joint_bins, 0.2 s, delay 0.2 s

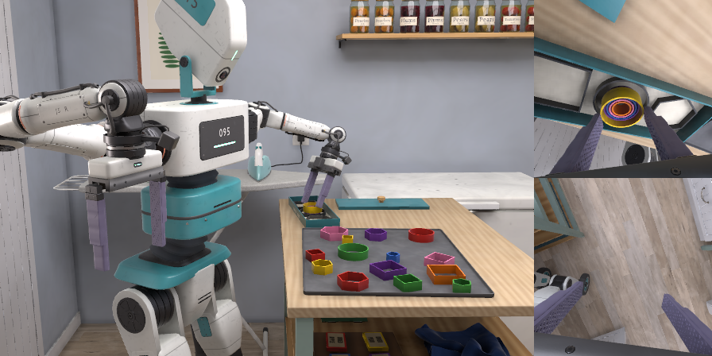R joints 36 108 -23 104 108 -100 7, 307 -522 1096, 0 0 -100, 0 -100 0, 128. L joints 87 117 -103 86 -72 97 -145, 123 585 909, -17 -42 -89, 92 -38 0, 66. Torso joints 391. Base. Camera 975 -1213 1418, -49 85 -21, 87 50 -1

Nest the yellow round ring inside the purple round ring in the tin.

128 128 128 128 128 128 128 255 128 128 128 128 128 128 128 162 128 128 128 128
